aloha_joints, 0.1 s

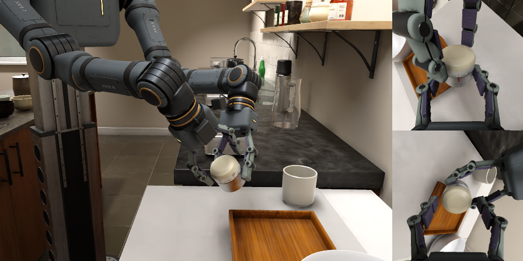R joints 47 -11 42 30 -81 18, 644 31 123, 7 61 -79, 20 77 61, 78. L joints 30 -4 67 28 -76 97, 643 64 93, 31 -52 -79, -95 -20 -24, 61. Torso joints 868. Camera 1072 -448 380, -70 66 -28, 69 73 0
[0.521, -0.074, 1.167, 0.494, -1.332, 1.697, 0.58, 0.827, -0.195, 0.735, 0.515, -1.411, 0.314, 0.73, 0.868]

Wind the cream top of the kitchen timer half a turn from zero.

[0.519, -0.074, 1.171, 0.494, -1.334, 1.697, 0.48, 0.800, -0.175, 0.837, 0.523, -1.485, 0.336, 0.73, 0.868]
